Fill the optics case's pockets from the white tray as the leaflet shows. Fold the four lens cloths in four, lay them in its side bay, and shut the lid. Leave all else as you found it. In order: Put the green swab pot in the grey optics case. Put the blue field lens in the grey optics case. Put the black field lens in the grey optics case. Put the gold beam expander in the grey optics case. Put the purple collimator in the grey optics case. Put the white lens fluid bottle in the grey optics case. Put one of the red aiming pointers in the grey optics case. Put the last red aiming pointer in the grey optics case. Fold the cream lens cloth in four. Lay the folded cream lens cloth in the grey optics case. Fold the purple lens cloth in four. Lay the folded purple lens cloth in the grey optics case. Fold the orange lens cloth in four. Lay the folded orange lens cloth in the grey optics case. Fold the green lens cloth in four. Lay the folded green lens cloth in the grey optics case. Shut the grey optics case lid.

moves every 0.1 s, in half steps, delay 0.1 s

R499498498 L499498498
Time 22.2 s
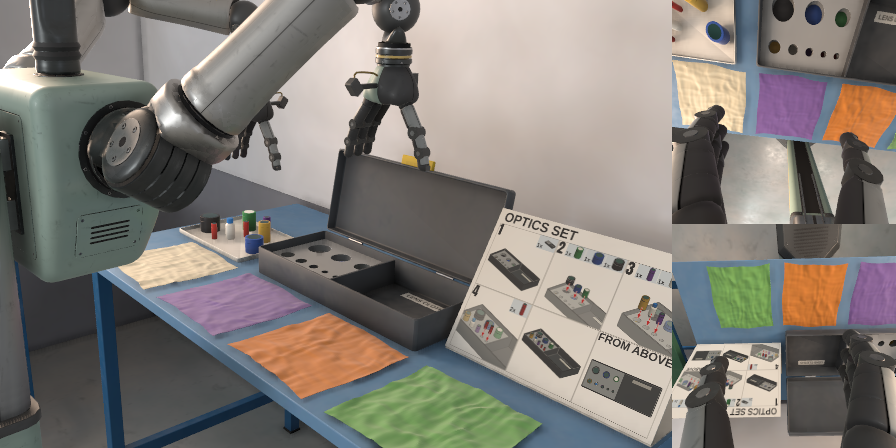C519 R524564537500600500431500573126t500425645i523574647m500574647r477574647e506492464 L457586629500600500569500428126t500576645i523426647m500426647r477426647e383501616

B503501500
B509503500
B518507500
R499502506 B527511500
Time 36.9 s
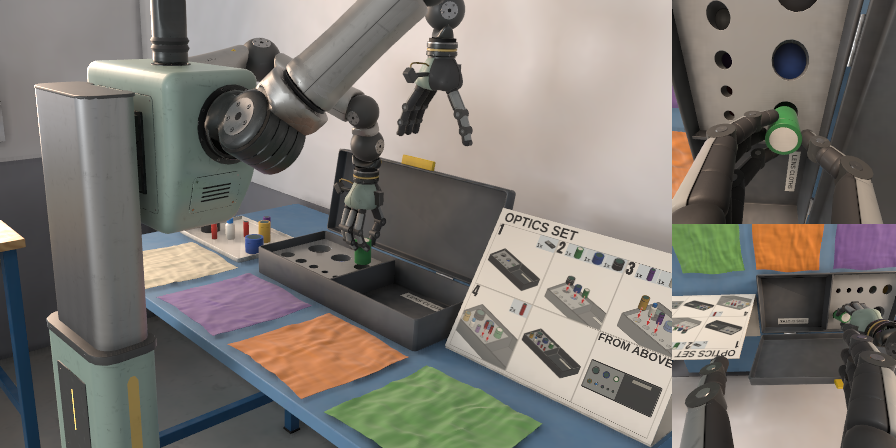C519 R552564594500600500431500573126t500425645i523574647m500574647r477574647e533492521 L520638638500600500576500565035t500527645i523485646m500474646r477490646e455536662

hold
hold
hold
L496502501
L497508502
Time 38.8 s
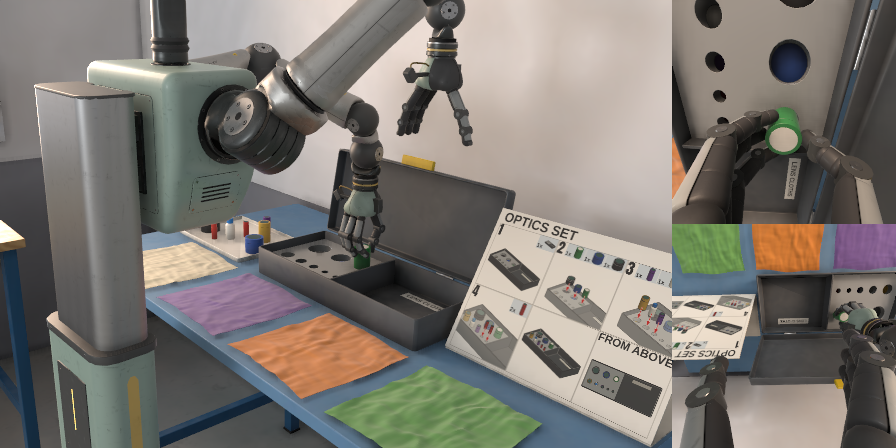C519 R552564594500600500431500573126t500425645i523574647m500574647r477574647e533492521 L520643639500600500576500565035t500527645i523485646m500474646r477490646e456540662

L497508500
L497508500
L497508500
L497506500
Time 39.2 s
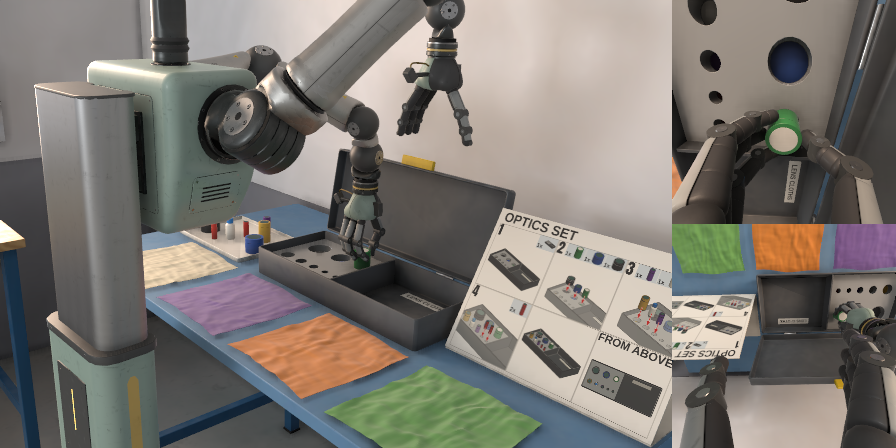C519 R552564594500600500431500573126t500425645i523574647m500574647r477574647e533492521 L520645639500600500576500565035t500527645i523485646m500474646r477490646e456541662

hold
hold
Lt500494498i500503499m500504499r500502499
Lt500498500i500501500m500501500r500501500
Lt500501500i500499500m500499500r500499500
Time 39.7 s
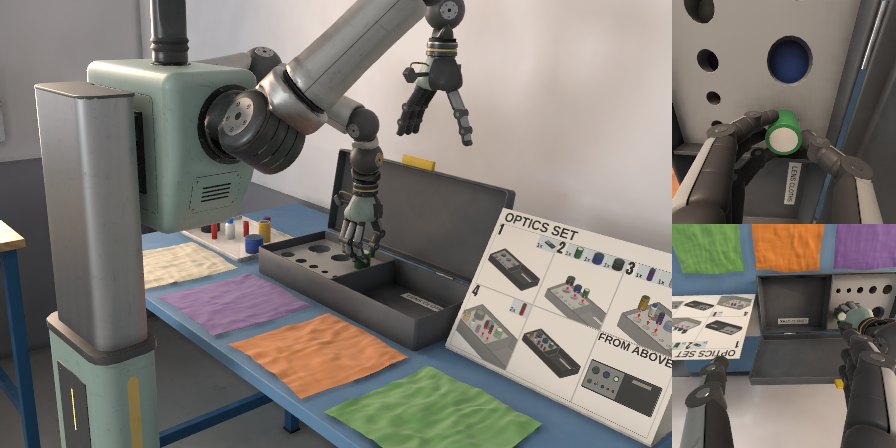C519 R552564594500600500431500573126t500425645i523574647m500574647r477574647e533492521 L520645639500600500576500565036t500527645i523485646m500474646r477490646e456541662

hold
Lt500501500i500499500m500499500r500498500
Lt500501500i500498500m500499500
Lt500503500i500496500m500497500r500496500
Lt500507500i500490500m500493500r500489500
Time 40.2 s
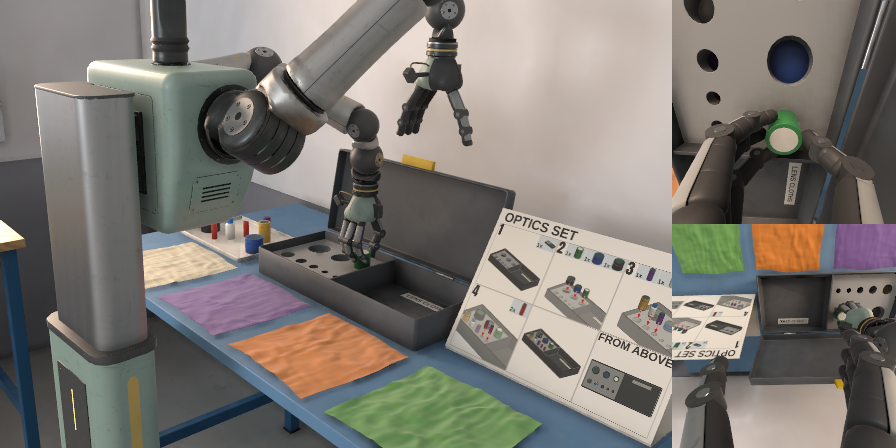C519 R552564594500600500431500573126t500425645i523574647m500574647r477574647e533492521 L520645639500600500576500565039t500529645i523483646m500472646r477488646e456541662

Lt500509500i500483500m500490500r500482500
L496498501t500507500i500487500m500493500r500483500
Lt500503500m500497500r500488500
Lt500499500
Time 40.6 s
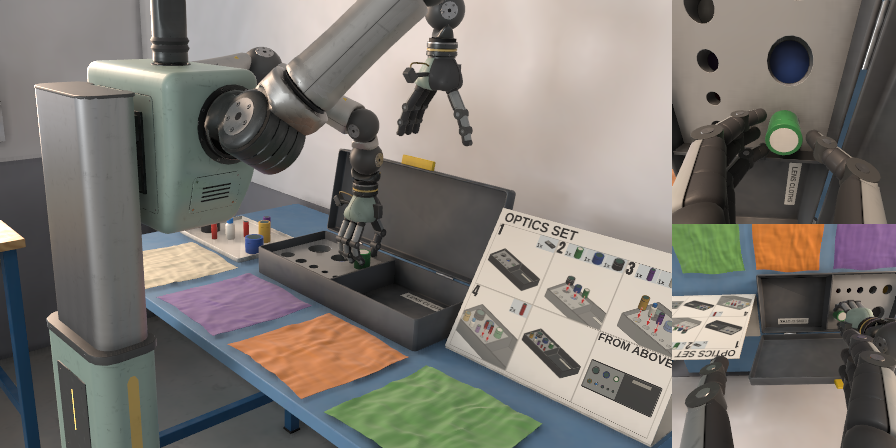C519 R552564594500600500431500573126t500425645i523574647m500574647r477574647e533492521 L519646639500600500576500565055t500536645i523468646m500464646r477471646e456541662

Lm500502500
hold
Lm500503500
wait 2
L497486500
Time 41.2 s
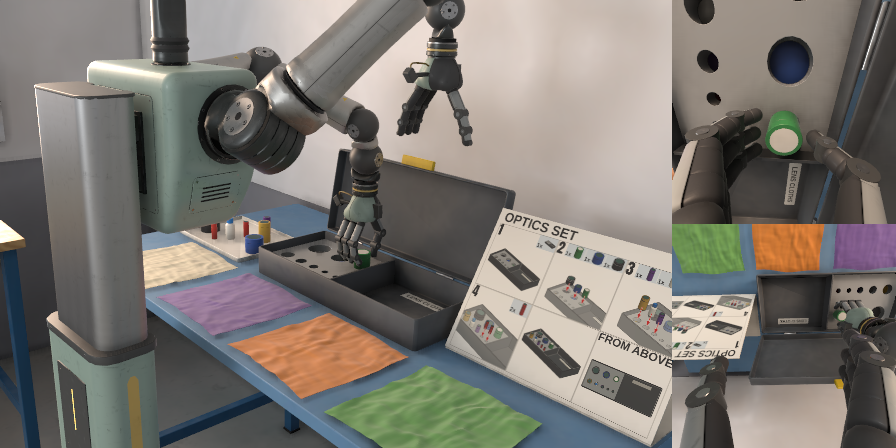C519 R552564594500600500431500573126t500425645i523574647m500574647r477574647e533492521 L520645639500600500576500565051t500535645i523467646m500466646r477467646e456541662

L497470500t500502500i500498500m500499500r500497500
L497452500t500505500i500494500m500495500r500494500
L492440503t500506500i500494500m500494500r500493500
L478444514i500495500
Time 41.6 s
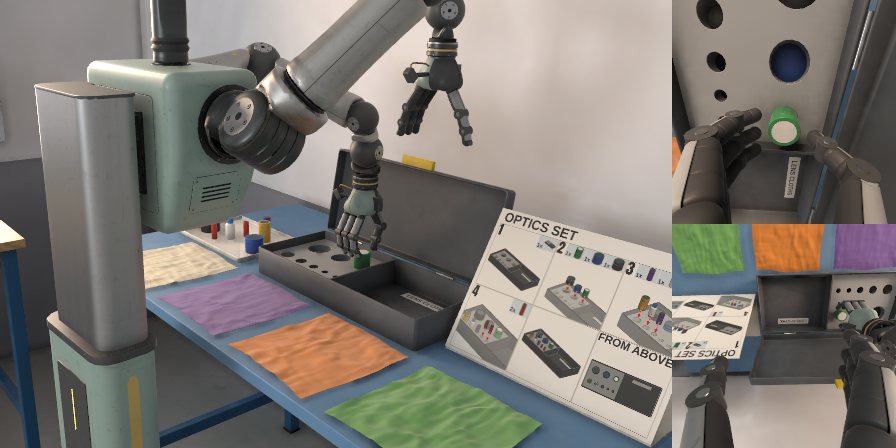C519 R552564594500600500431500573126t500425645i523574647m500574647r477574647e533492521 L520638639500600500576500565056t500537645i523464646m500464646r477464646e454536663

L461460528
L442478542e452478539
L431492551e444484546
L426498555e438492548
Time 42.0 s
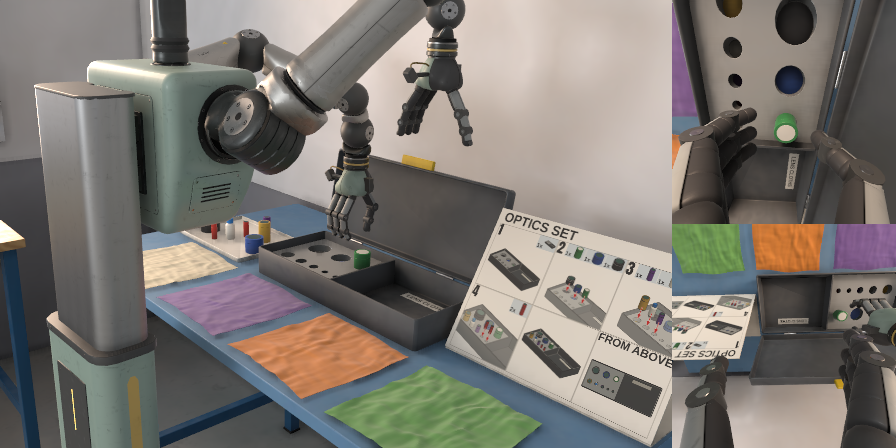C519 R552564594500600500431500573126t500425645i523574647m500574647r477574647e533492521 L510631646500600500576500565062t500541645i523461646m500461646r477460646e443530672

L428498553e436494545
L426500552
L428498551
L428498553
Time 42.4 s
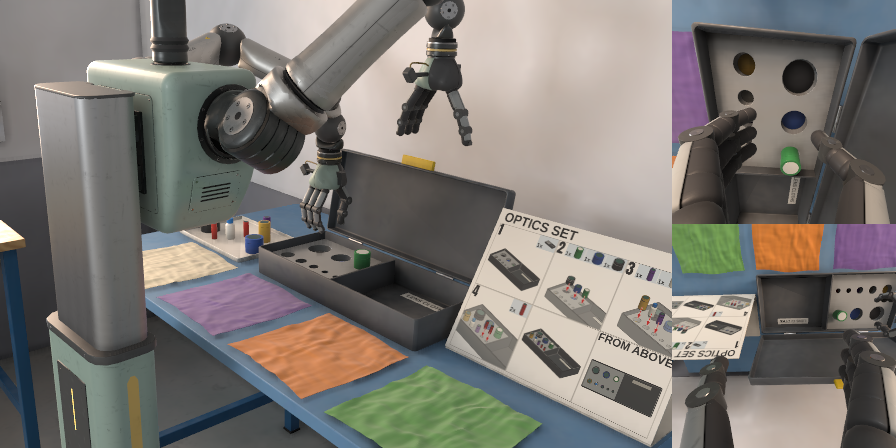C519 R552564594500600500431500573126t500425645i523574647m500574647r477574647e533492521 L495631658500600500576500565063t500541645i523461646m500461646r477460646e428529681

L426498555
L426500552
L426500552e430496521
L429498552
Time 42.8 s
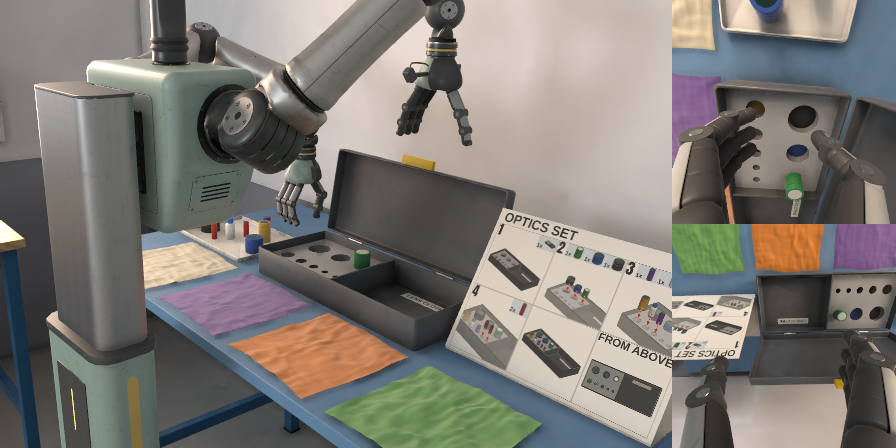C519 R551564594500600500431500573126t500425645i523574647m500574647r477574647e533492521 L479631670500600500576500565063t500541645i523461646m500461646r477460646e411529688

L429498552
L429498552
L428498551
L428500551
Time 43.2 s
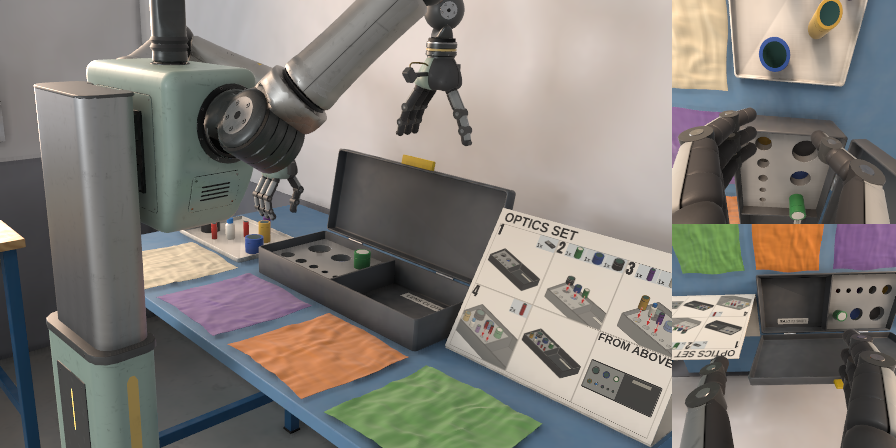C519 R551564594500600500431500573126t500425645i523574647m500574647r477574647e533492521 L465631681500600500576500565063t500541645i523461646m500461646r477460646e398529690

L432502550e442504500
L448516538
L467528523
L485532509
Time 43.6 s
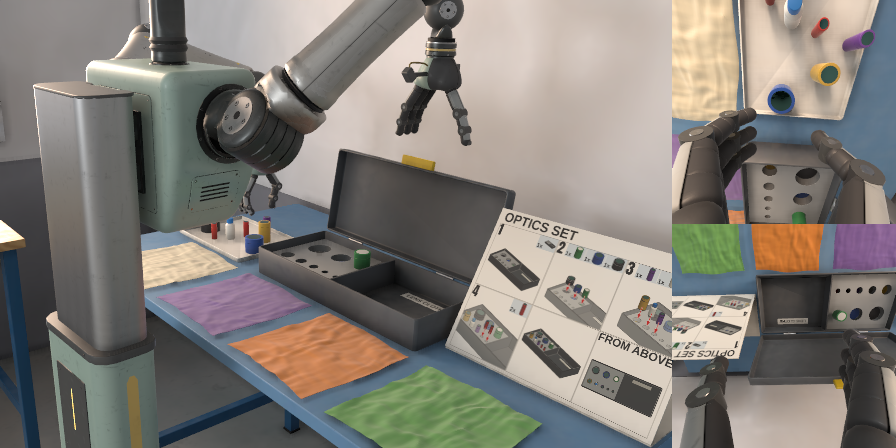C519 R551564594500600500431500573126t500425645i523574647m500574647r477574647e533492521 L451633692500600500576500565063t500541645i523461646m500461646r477460646e382532691

L494526502e506522505
L499514498e508518504
hold
hold
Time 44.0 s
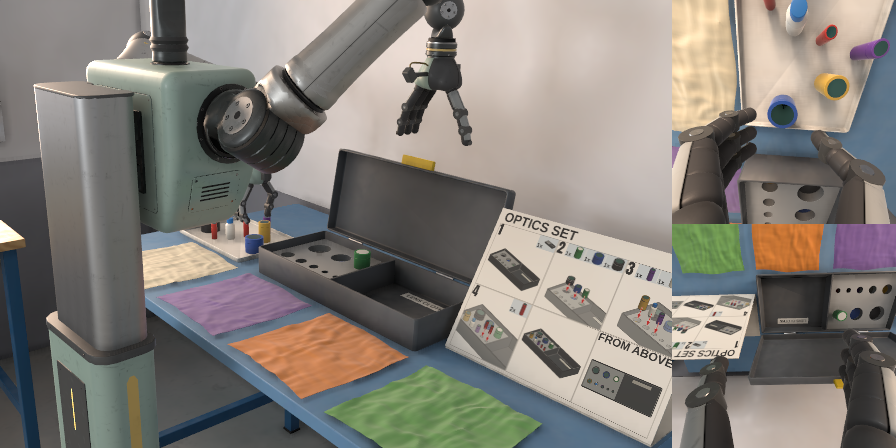C519 R551564594500600500431500573126t500425645i523574647m500574647r477574647e533492521 L449639693500600500576500565063t500541645i523461646m500461646r477460646e382535692

hold
hold
hold
L502498496
hold
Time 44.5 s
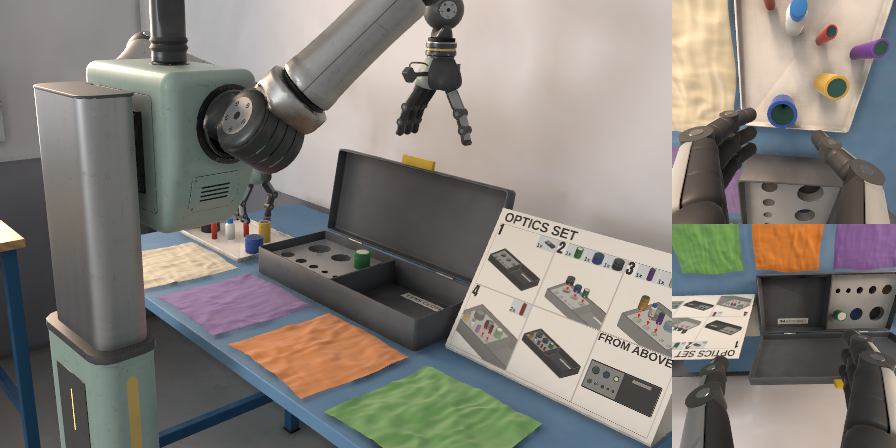C519 R551564594500600500431500573126t500425645i523574647m500574647r477574647e533492521 L449638693500600500576500565063t500541645i523461646m500461646r477460646e383535692

L501498494
hold
hold
hold
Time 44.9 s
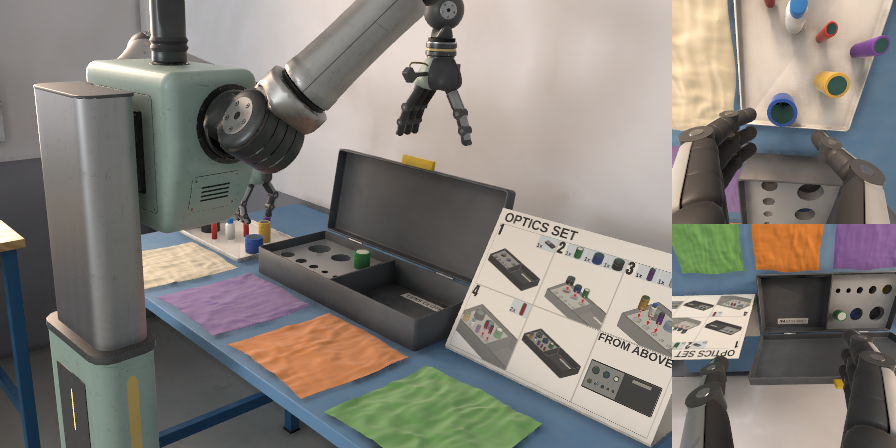C519 R551564594500600500431500573126t500425645i523574647m500574647r477574647e533492521 L450638692500600500576500565063t500541645i523461646m500461646r477460646e383535692

L497512500t500499500i500501500m500501500r500501500
L496528498
L493540498e509530505
L496544498e508538507
